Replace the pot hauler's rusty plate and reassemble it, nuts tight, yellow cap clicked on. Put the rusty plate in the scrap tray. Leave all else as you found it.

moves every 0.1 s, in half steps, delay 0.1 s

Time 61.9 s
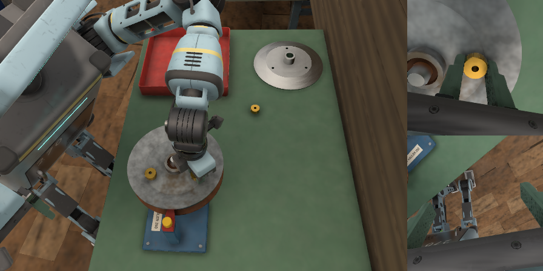C557 R417635286499600500450500413110e344587264 L485684341500600499577500436027e490609415

hold
hold
L503500503502500499500
hold
hold
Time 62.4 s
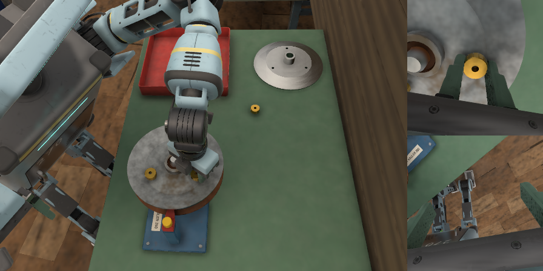C557 R417635286499600500450500413110e344587264 L485684341500600499580500440027e490609415

L503500503502500499510
hold
hold
hold
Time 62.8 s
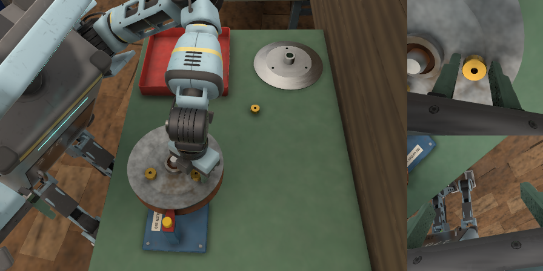C557 R418635286499600500451500413110e344587264 L486684341500600500580500440037e490609415

L499500498502528499500
L499500498500574500500
L500502500500606500500e512520505
L500500500500614500500
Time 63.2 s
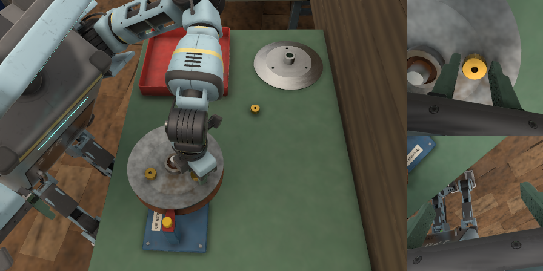C557 R418635286499600500451500413110e344587264 L486684341500600500545500410037e492612415

L500500500502616499500
L500500500500616500500
L500500500500616500500
L500500500500616500500e509520502
